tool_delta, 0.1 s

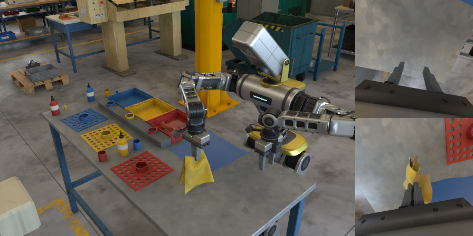R 46 744 1053, 0 100 0, -64 0 77, 4. L 320 771 1027, 0 100 0, 77 0 64, 50. Base. Camera 904, -2 47 88, 100 4 0

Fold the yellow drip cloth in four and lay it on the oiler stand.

R497504486500500500502 L500500500
